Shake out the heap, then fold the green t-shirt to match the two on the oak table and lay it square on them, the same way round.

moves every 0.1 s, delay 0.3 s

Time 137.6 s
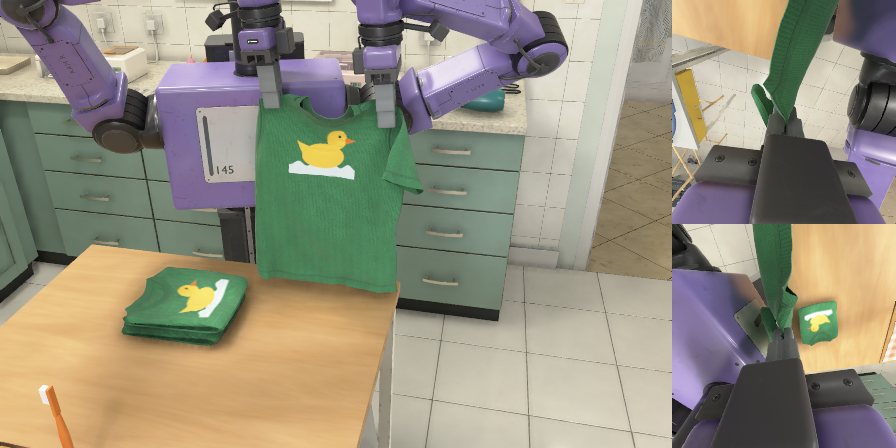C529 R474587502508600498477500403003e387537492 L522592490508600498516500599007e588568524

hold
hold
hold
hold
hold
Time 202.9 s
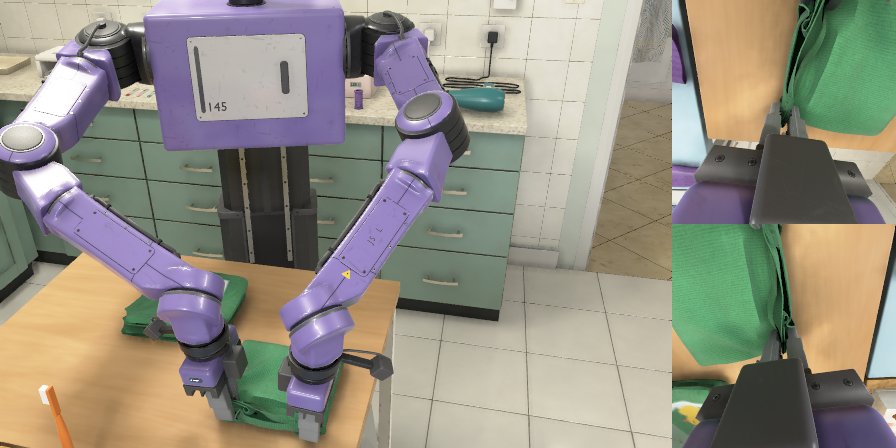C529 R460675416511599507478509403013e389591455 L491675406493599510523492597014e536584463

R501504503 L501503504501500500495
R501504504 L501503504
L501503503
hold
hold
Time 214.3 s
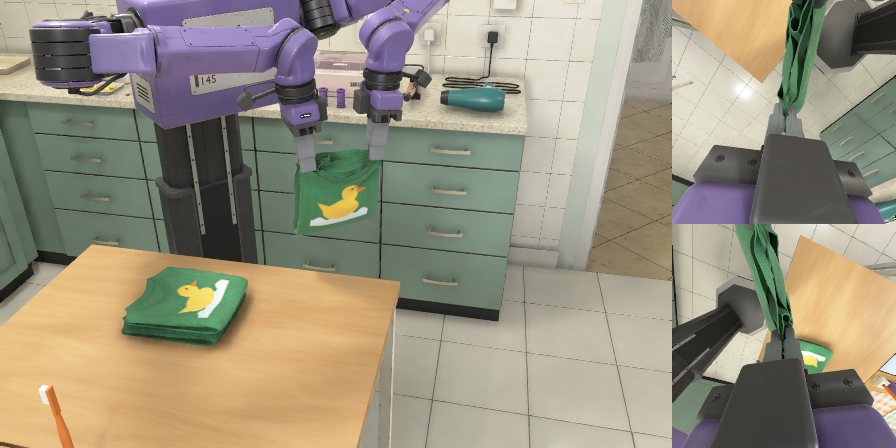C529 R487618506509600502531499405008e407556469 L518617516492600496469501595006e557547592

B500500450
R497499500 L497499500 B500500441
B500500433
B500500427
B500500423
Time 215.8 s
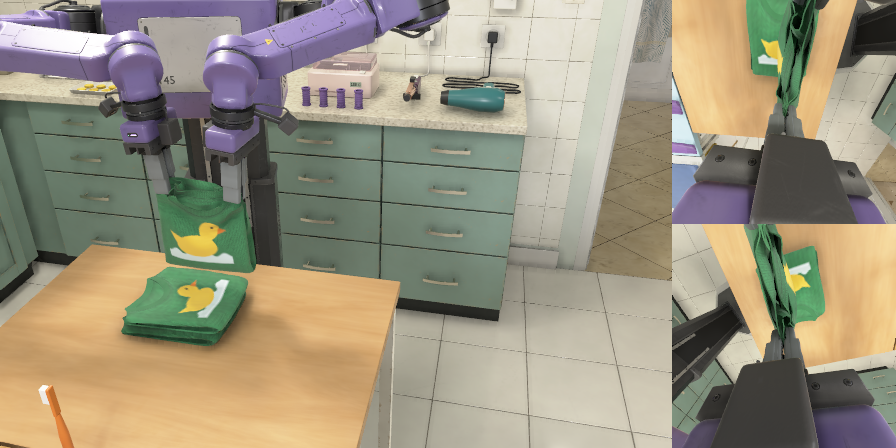C529 R425619487509600497467500405008e339556507 L456618476491600502533501594006e533547514

R502500500 B500500487
hold
L502500500
hold
hold
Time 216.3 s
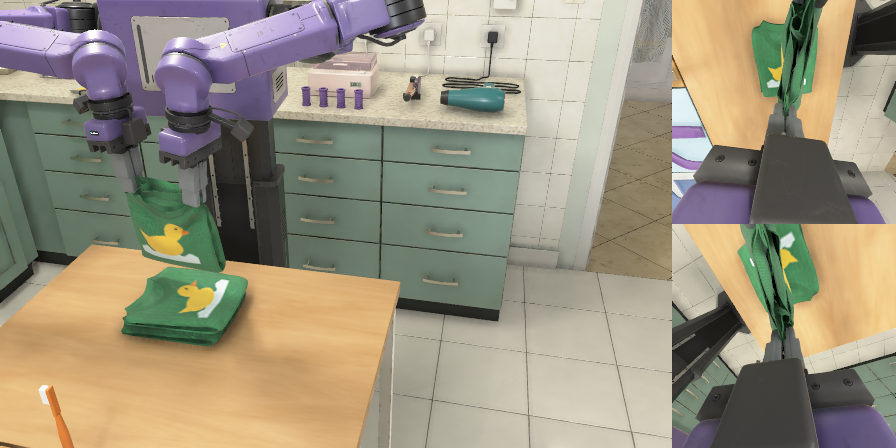C529 R413619489508600496456500410008e330556519 L442618474492600503544501590006e523547503

hold
hold
hold
hold
hold
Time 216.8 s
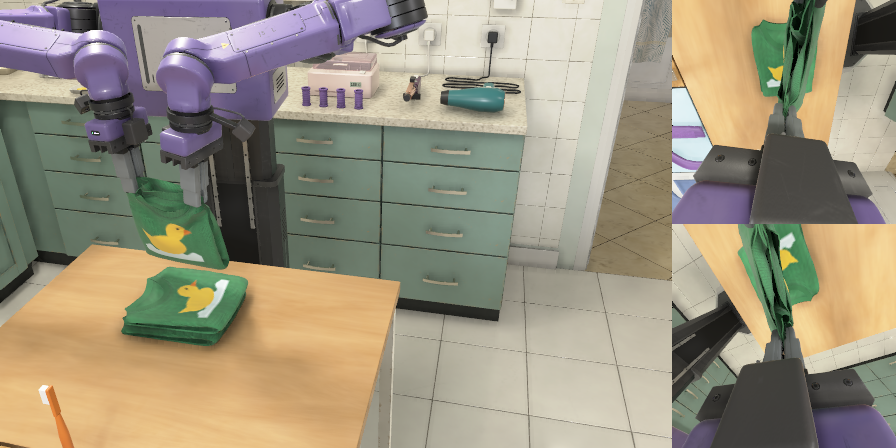C529 R413619489508600496456500410008e330556519 L443618474492600503544501590006e524547503

hold
hold
hold
hold
hold
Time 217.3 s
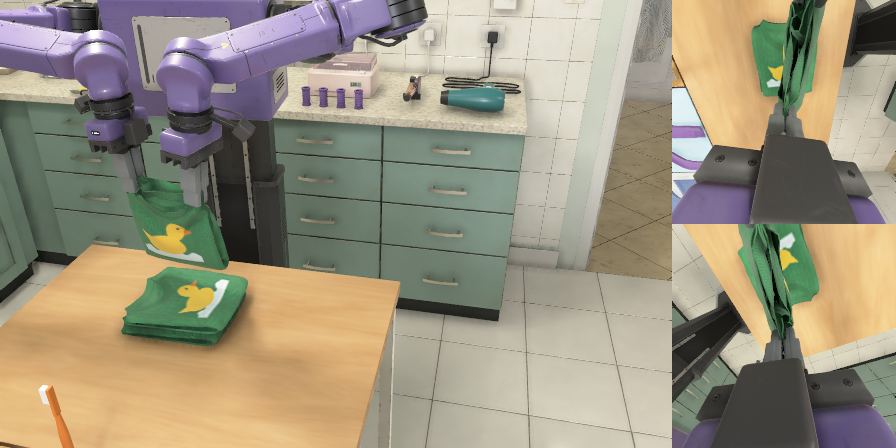C529 R413619489508600496456500410008e330556519 L443618474492600503544501590006e524547503

hold
hold
hold
hold
hold
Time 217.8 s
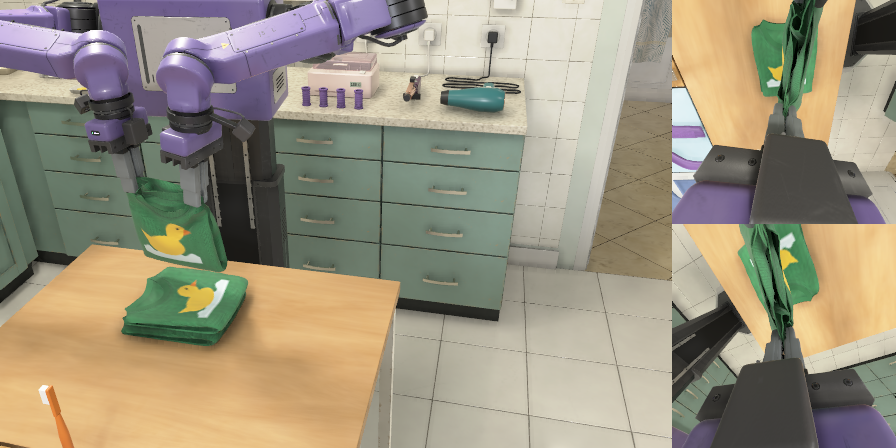C529 R413619489508600496456500410008e330556519 L443618474492600503544501590006e524547503

hold
hold
hold
hold
hold
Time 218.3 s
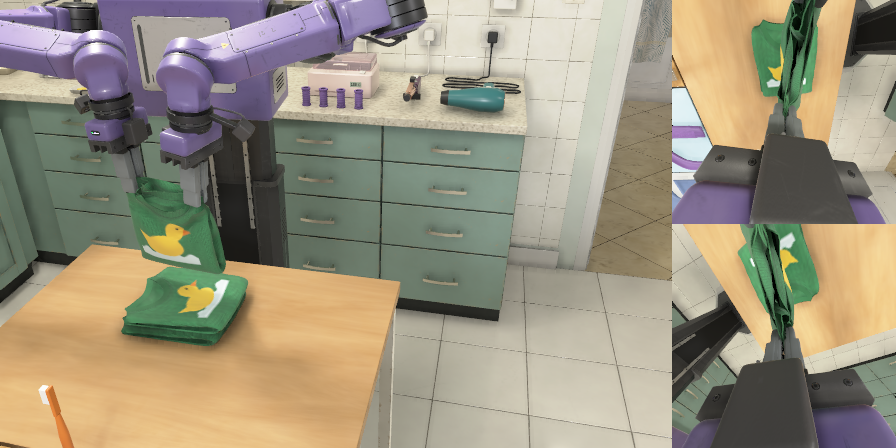C529 R413619489508600496456500410008e330556519 L443618474492600503544501590006e524547503

hold
hold
R501500499500498500500 L501500501500498500500
R501500497500496500500 L503500502500496500500
R502500494500492500500 L506500503500492500500
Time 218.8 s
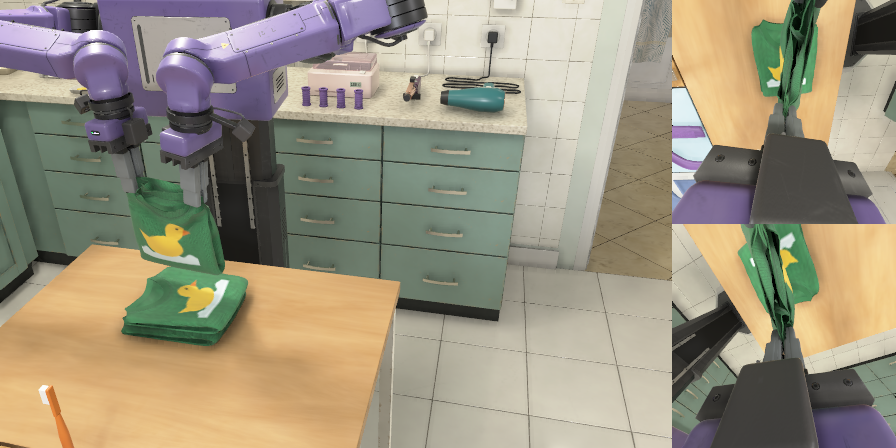C529 R413619489508600496456500410008e330556519 L443618474492600503544501590006e524547503

R503500492500488500500 L509500505500489500500
R505500490499485500500 L511500506500485500500
R506499488499483501500 L512500507500482500500
R507499487499481501500e510508493 L512500507500481501500
R507499486499481501500e509512493 L512501508500480501500
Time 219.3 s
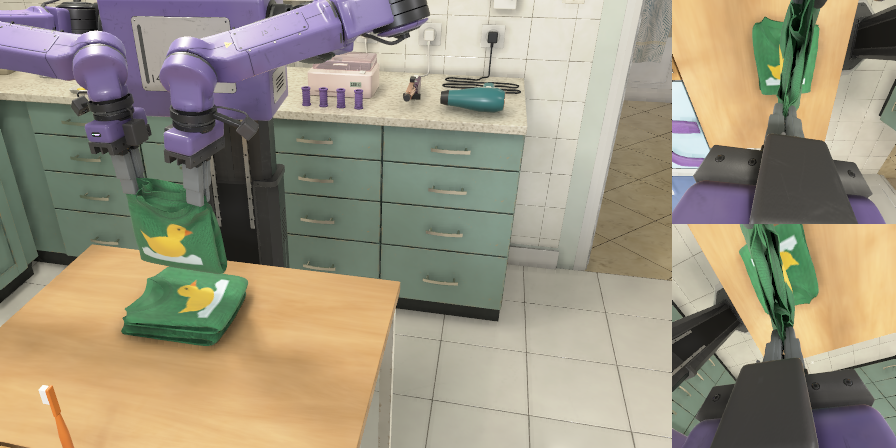C529 R414619487508600497463500407008e331557518 L444618475491600503538501593006e525546504

R508500486499480500500e510511493 L511501508500480501500
R508501485499480500500e511510493 L512501508499480500500
R509501485499480500500e512509493 L511501508499480500500
R509501486498480500500e512511493 L510501509499480500500
R510500486498480500500 L509501508499480500500
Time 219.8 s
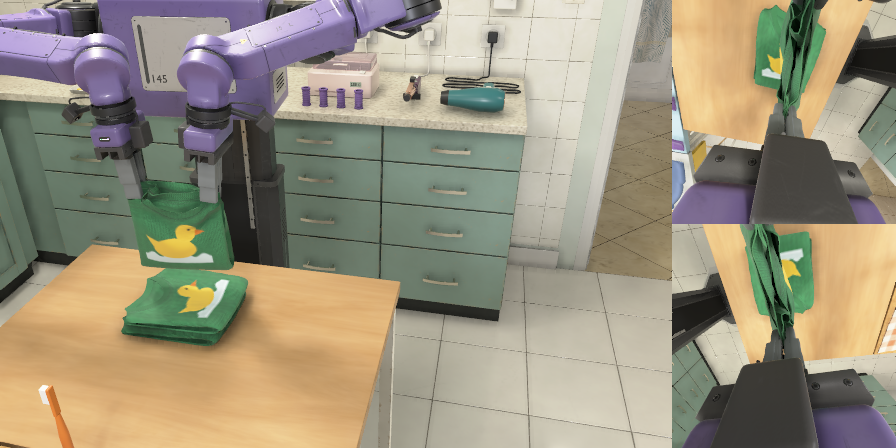C529 R416619483508600498484499401008e335560516 L448618477490600500516501599006e530545508

R511500486498480500500 L508502509499481500500e509499508
R511501486498481499500 L507502508498481500500
R512501486498481499500 L507502508498480500500
R512501486497481499500 L507502508498480500500
R513501486497480499500 L506502508497480500500
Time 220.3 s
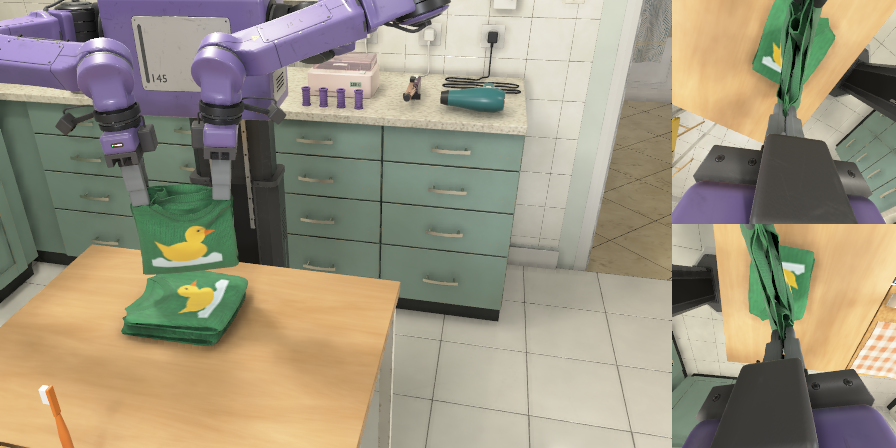C529 R420619476509600498514497401008e339564513 L453619481490599496487503599006e534543512

R513502487497480499500 L506502508497480499500
R514501487497480499500e514512495 L505502507497480499500
R514501487497480499500 L504502506497480499500e499494503
R515502487497480498500 L504502507497481499500
R516502487497481498500 L503503506497481499500
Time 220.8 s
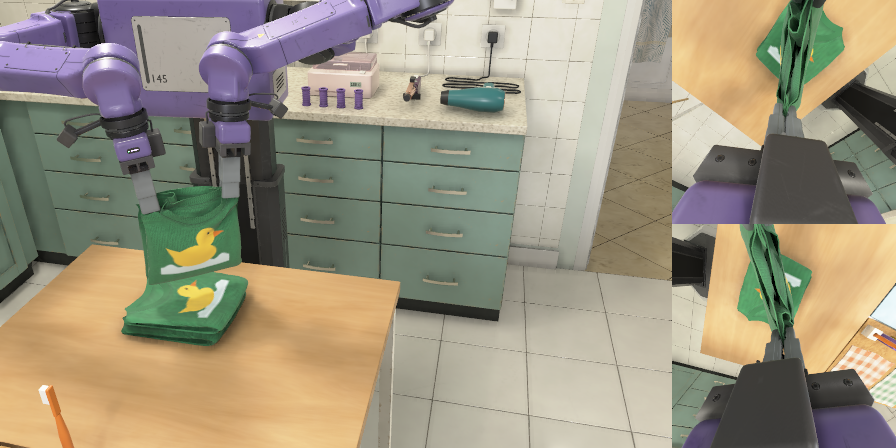C529 R425619472510599498536495407008e345567511 L455619484492599491463506593006e536542515

R516502488497481498500 L503502506497481499500
R517501489497481498500 L502503506497480498500
R517502489497481497500 L502503505497480498500
R517503490497481497500 L502503505497480497500
R517503490497481497500 L501503504497480497500e484487495
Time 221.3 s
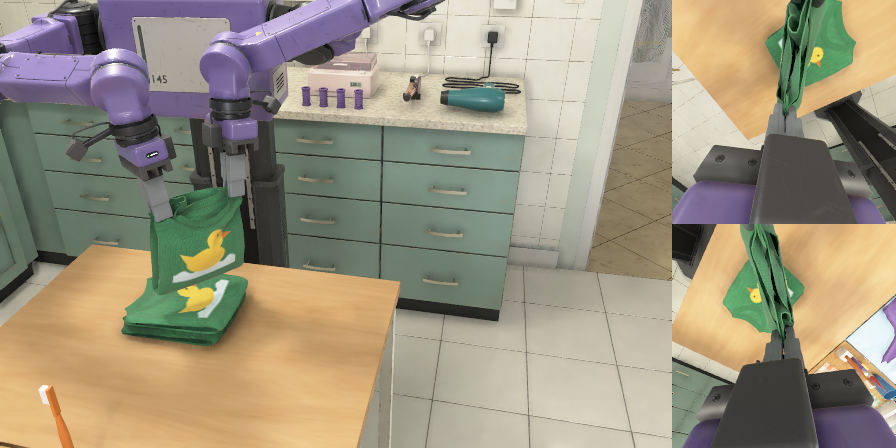C529 R430620466513599498560491420008e351572509 L456620486496599485441510580006e535539516

R518502490497480497500 L501503504497481497500
R518502491497480496500e517513499 L500503504497481497500
R519503491497481496500 L500504503497481497500
R519503492498481495500 L500503502498481496500
R518503492498481495500 L499503501498480496500
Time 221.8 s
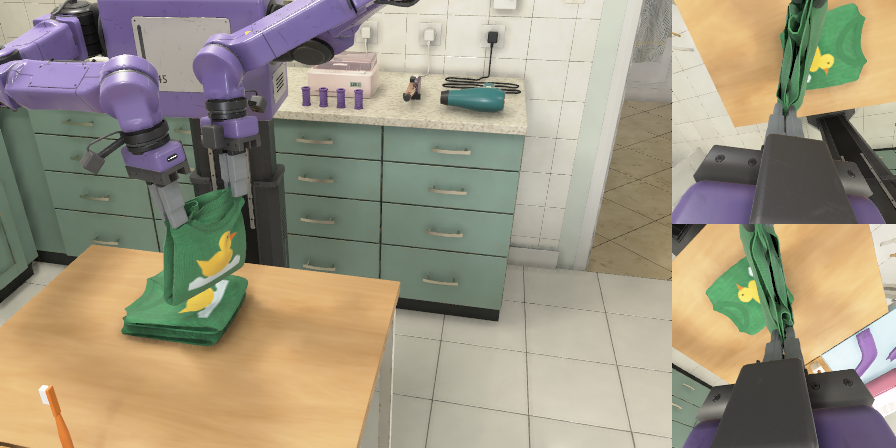C529 R437621462516599498578486439008e358574508 L457622488504598481422515561006e529533515

R519503493498481495500 L499503501498481496500
R518503494498482496500 L499504501498482496500
R516502494498484496500 L499504501498484496500e478491495
R513502496498487497500 L499503500498487497500
R510501497499490497500 L499502500499490498500
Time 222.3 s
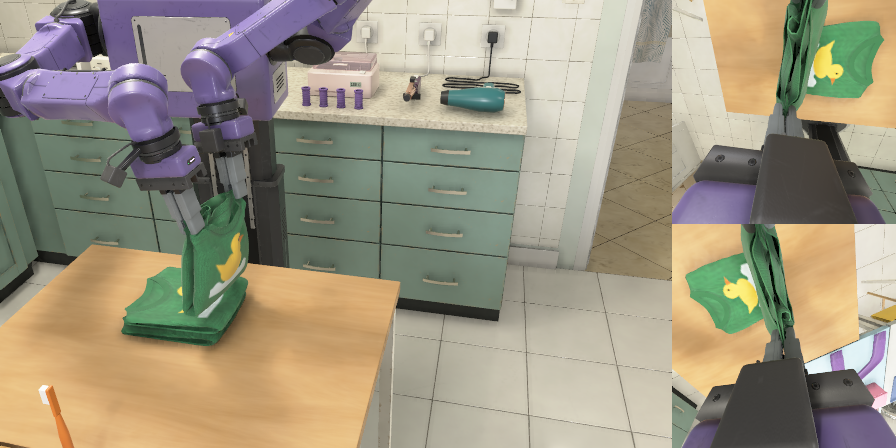C529 R445622459523597501591479464008e365578508 L457623489515597480409521536006e520527513

R506501498 L500501500499494499500
L500500501
hold
hold
hold
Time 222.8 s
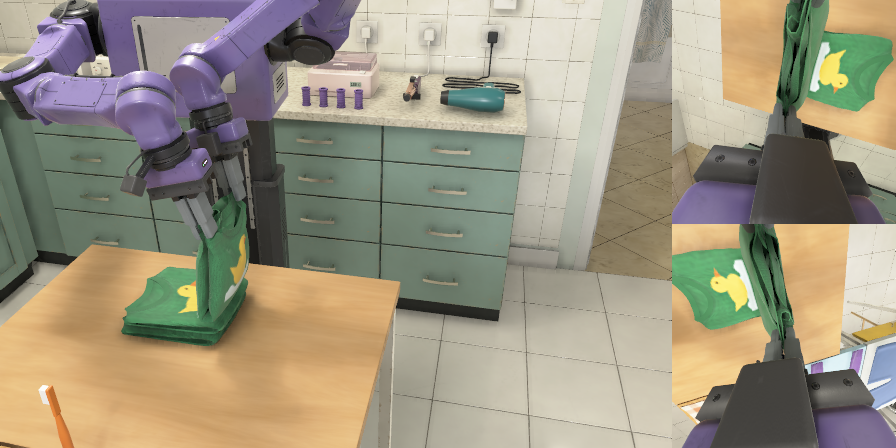C529 R450623457527596504595474481008e371579508 L457624489522596481405526520006e513525511

hold
hold
hold
L500500500
hold
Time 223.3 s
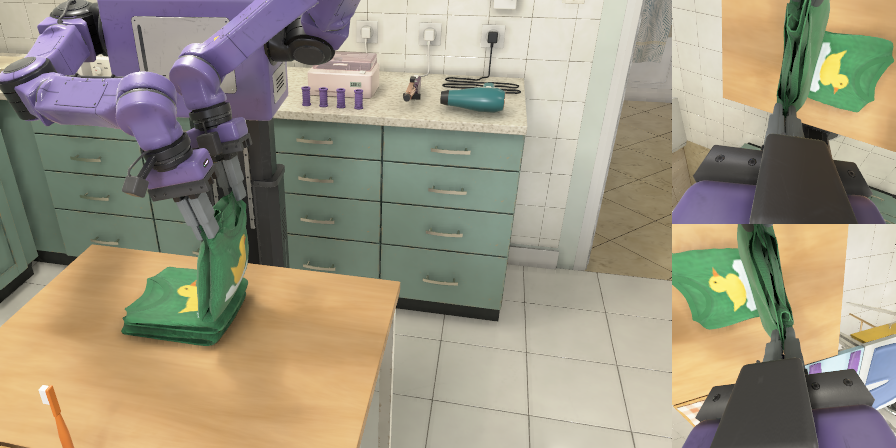C529 R451623457527596504595474481008e371580508 L457624489522596481405526519006e513524511

hold
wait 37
R502501500 L502500500
R504504499 L504501499
R507507498 L507502498501499500500
R509510498501499500500 L509505498501499499500
